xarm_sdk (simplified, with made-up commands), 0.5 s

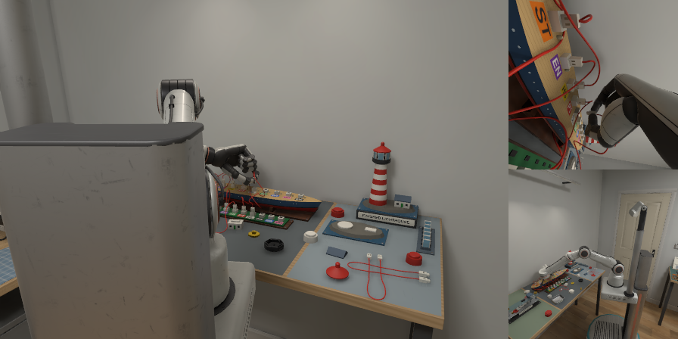R 791 -48 102, -20 -81 -54, 93 -34 16, 0, tips 25 54 154, 26 78 157, 9 65 87, -14 62 77, -32 60 71. Base. Camera -491 -192 534, 95 11 -29, 11 -99 -2
arm.set_servo_cartesian([790.9, -48.0, 101.8, 163.9, 55.6, 56.8])
arm.set_gripper_position(0)
arm.move_thumb(24.6, 53.8, 154.3)
arm.move_index(26.1, 77.8, 156.7)
arm.move_middle(9.0, 64.9, 86.5)
arm.move_ring(-14.3, 62.0, 77.5)
arm.move_little(-31.9, 60.3, 70.5)
base.move(0.0, 0.0, 0.0)

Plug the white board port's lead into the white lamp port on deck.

arm.set_servo_cartesian([791.1, -49.1, 96.5, 165.0, 54.8, 57.6])
arm.move_thumb(26.5, 66.6, 148.2)
arm.move_index(28.2, 66.1, 150.1)
arm.move_middle(9.0, 63.9, 88.5)
arm.move_ring(-14.2, 61.2, 79.4)
arm.move_little(-30.7, 59.1, 72.0)
base.move(0.0, -0.2, 0.0)
